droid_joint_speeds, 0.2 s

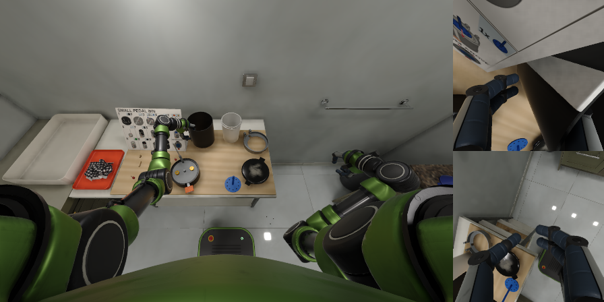R joints 56 3 130 50 -100 118, 404 -498 1156, 31 -15 -94, -87 -45 -22, 24, tips 0 -21 145, 12 20 146, -12 20 146. L joints 12 31 58 53 -66 106, 722 234 973, 18 -22 -96, 62 -73 28, 32, tips 0 25 145, 12 -24 146, -12 -24 146. Torso joints 771. Base. Head 0 58. Camera 103 -1 1762, 53 0 -85, 0 -100 0

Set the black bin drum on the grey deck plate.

[0.00, 0.00, 0.00, 0.00, 0.00, 0.00, 0.80, 0.000, 0.000, 0.000, 0.000, 0.000, 0.000, 0.000, 0.000, 0.000, 0.00, 0.00, 0.00, 0.00, 0.00, 0.00, 0.76, 0.000, -0.010, 0.000, 0.000, 0.010, 0.000, 0.000, 0.010, 0.000, 0.000, 0.000, 0.000, 0.00, 0.00, 0.00]
